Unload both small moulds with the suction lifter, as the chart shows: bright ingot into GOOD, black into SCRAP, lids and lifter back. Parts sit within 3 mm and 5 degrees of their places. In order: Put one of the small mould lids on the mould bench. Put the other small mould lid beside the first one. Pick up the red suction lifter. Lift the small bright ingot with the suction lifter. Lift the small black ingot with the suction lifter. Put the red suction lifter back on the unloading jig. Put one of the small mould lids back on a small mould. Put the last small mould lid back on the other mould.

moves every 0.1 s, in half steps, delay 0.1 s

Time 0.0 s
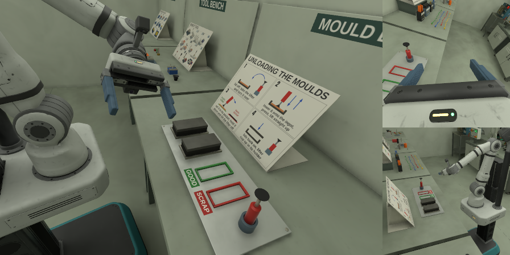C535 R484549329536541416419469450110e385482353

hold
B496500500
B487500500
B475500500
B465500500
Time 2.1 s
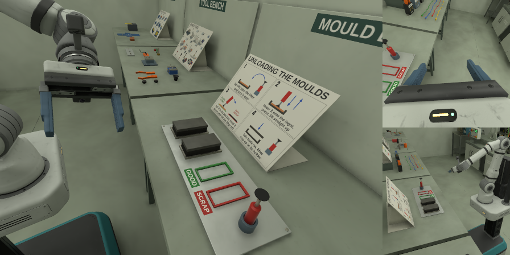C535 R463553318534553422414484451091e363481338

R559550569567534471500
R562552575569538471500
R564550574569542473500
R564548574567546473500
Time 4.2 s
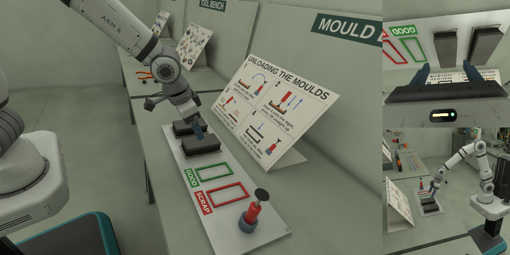C535 R513589374540590515465500594078e414484351

R515522508
R526540513
R532552516500498500500
R530552514
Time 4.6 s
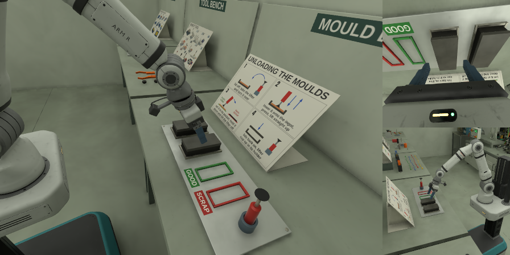C535 R518596376540590515464500593078e422487353

R521544509
R513530504
R506518503
R502508502
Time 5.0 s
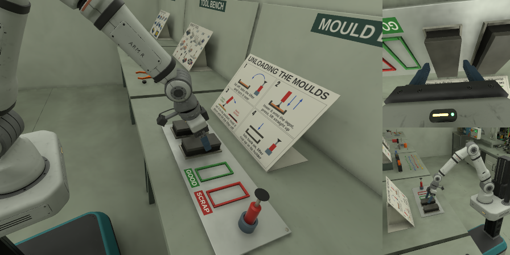C535 R521603378540590515464500593078e429490354

hold
hold
R500500498500500502474
hold
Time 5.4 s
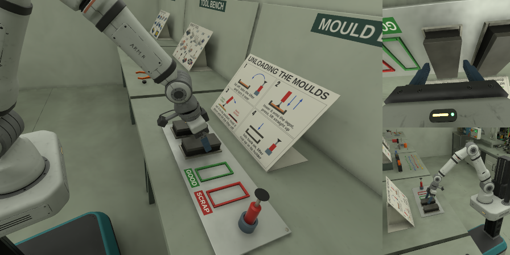C535 R521603378540591515464500593077e429490354

hold
hold
hold
hold
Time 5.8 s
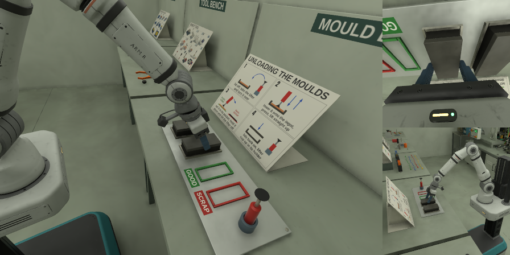C535 R521603378539591516464500593060e429490354

R500496500
R500484500500500500490
R500470502
R500462500
R500464500
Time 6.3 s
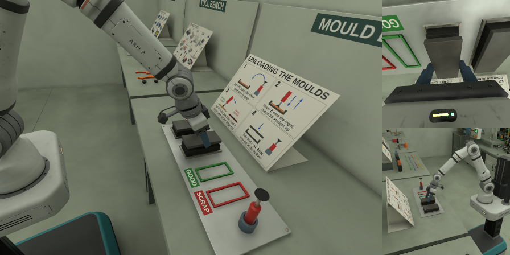C535 R521600378539591515464500593059e428489354

R500476500
hold
hold
hold
R494498515
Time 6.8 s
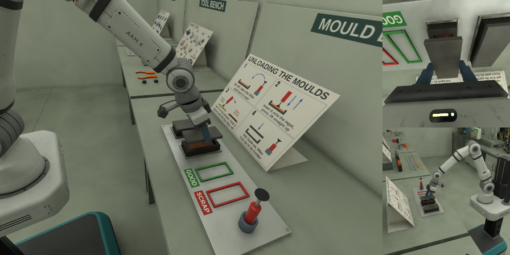C535 R521596378539591515464500593059e425488353

R486498534
R476498564
R465498589
R460498608
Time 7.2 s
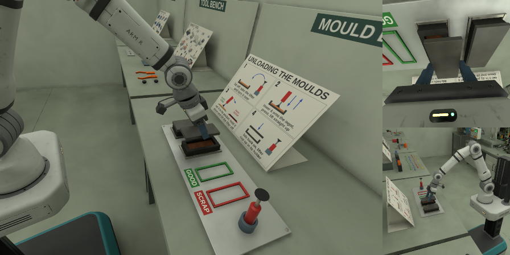C535 R519596385539591515464500593059e424488356

R456498615
R454498615
R454500615502500500500
R458506608
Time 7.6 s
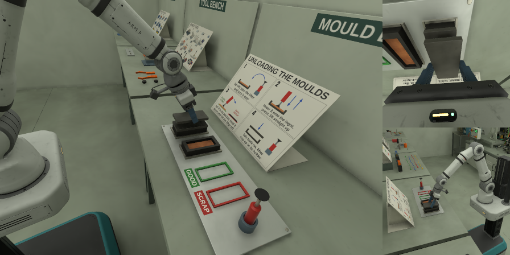C535 R509596410539591515464500593059e420488366

R461514602
R462522596
R464528593
R465530589
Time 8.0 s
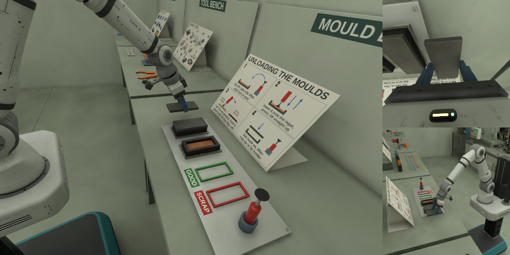C535 R501599431540591515465500594059e421491377

R467530589
R466532581
R469534573
R478532551
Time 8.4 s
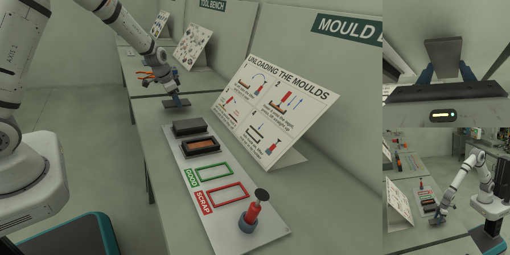C535 R494606449540591515465500594059e422497388

R488528530
R496518513
R498510502
R500504500
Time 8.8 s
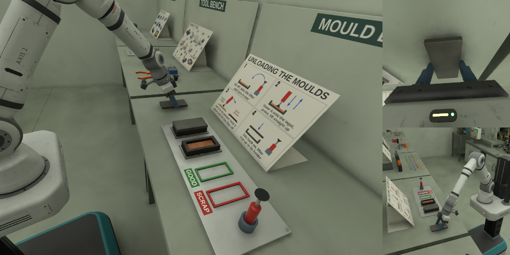C535 R492611455540590515464500593059e423499391

R500502498
hold
R500502498500500498500
hold
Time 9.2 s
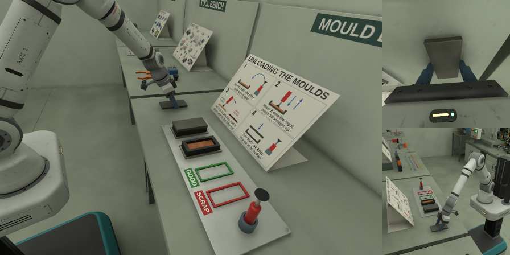C535 R492612455539591515464500593059e423499391

hold
R500502500500500500519
hold
hold
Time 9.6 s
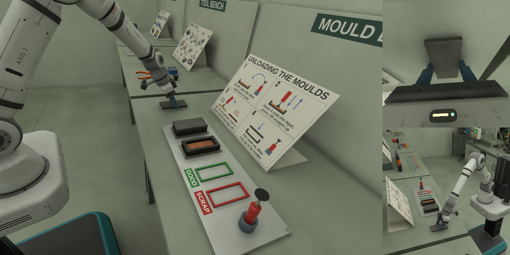C535 R492612455539591515464500593061e423500392

hold
R500500498
hold
R500498498
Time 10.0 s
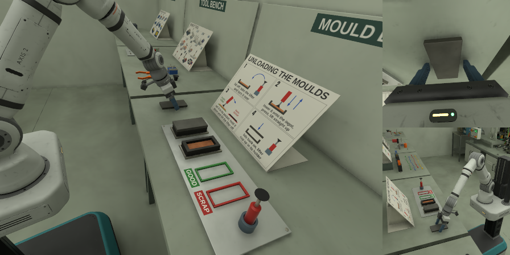C535 R492612455540590515464500593078e423499392

R499488496
R499474492
R503460477
R508452457
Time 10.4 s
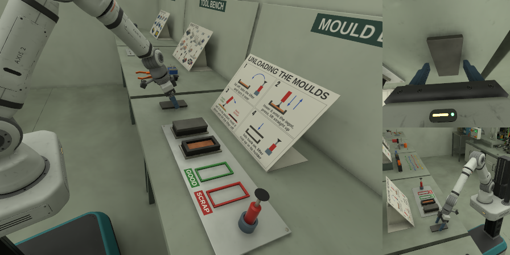C535 R492607453540590515464500593078e421497389

R521454429
R530464405
R538472390
R540476386
